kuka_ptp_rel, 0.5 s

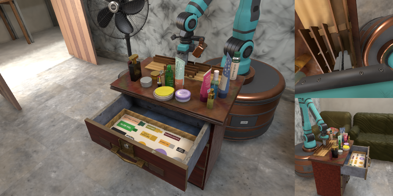R joints 13 -6 140 0 45 -120, 461 -89 658, 0 1 -100, -96 -30 0, 3. Camera 1217 555 1152, -47 -65 -59, -77 63 -8

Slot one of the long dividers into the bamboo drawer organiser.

PTP_REL {A1 -0.18, A2 -2.44, A3 -2.27, A4 -0.02, A5 4.70, A6 0.22}
GRIP(0.0)
